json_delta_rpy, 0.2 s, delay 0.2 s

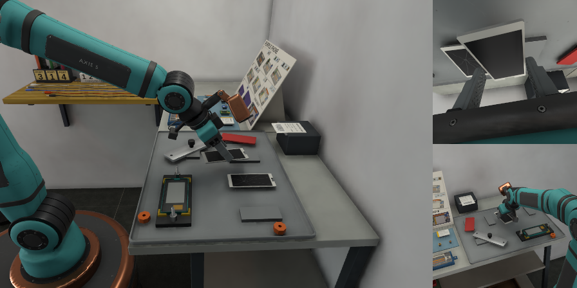R 598 -59 75, 59 1 -81, -1 100 0, 58. Camera 404 -705 473, 22 85 -49, 97 -23 3

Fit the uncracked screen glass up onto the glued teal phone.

{"arm": {"position": {"x": -19.1, "y": -11.3, "z": 2.2}, "rotation": {"roll": -0.2, "pitch": -0.1, "yaw": 8.2}, "grip": 0.50}}
